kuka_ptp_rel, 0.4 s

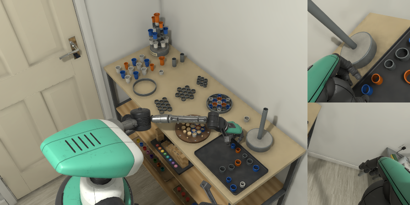R joints 77 68 -43 129 69 -95 52, 454 -229 262, 0 0 -100, 100 0 0, 96, tips 15 -12 123, 21 106 124, 4 106 125, -13 107 122, -28 104 102. L joints 59 40 -47 81 36 -66 37, 663 257 43, 3 0 -100, -99 -10 -3, 21, tips 15 -22 124, 15 -72 126, 7 -43 74, -10 -41 66, -22 -39 59. Torso joints 222. Base. Camera 154 -680 1395, 11 69 -71, 97 -23 -8

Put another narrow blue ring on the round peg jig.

L: PTP_REL {A1 -0.67, A2 -0.32, A3 -0.20, A4 -0.73, A5 -0.37, A6 1.14, A7 -0.19}
L: GRIP(16.6)
L: SET_thumb({thumb_x 0.2, thumb_y -3.9, thumb_z 0.0})
L: SET_index({index_x 0.0, index_y 3.9, index_z 0.0})
